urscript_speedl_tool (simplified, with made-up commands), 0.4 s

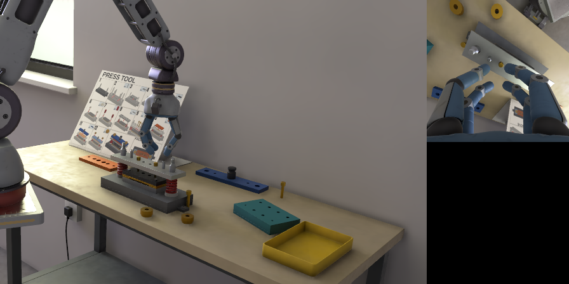R -115 367 1318, 0 100 0, -99 0 10, 24, tips 19 -21 147, 18 19 147, -18 16 147, -18 -16 147. Camera 1308, 2 25 97, 100 -8 0

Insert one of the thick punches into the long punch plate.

speedl(in_tool([0.063, -0.157, -0.069, 0.01, -0.01, 1.46]), a=5)
rq_move(195)
set_thumb([0.000, 0.003, 0.000])
set_index([0.000, -0.004, 0.000])
set_middle([0.000, 0.000, 0.000])
set_ring([0.000, 0.000, 0.000])
